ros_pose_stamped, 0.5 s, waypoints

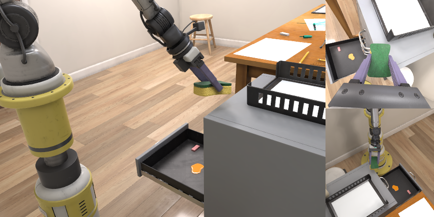R 394 -251 787, 44 -39 -81, -43 -88 19, 47. Camera -274 -661 1123, 65 60 -46, 65 -76 -7
pose: {position: {x: 0.3936, y: -0.2508, z: 0.7870}, orientation: {x: 0.933, y: -0.183, z: 0.267, w: 0.156}}
gripper: {position: 0.0475}

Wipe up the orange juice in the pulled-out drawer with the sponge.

pose: {position: {x: 0.4282, y: -0.1642, z: 0.7106}, orientation: {x: 0.933, y: -0.182, z: 0.268, w: 0.157}}
gripper: {position: 0.0460}
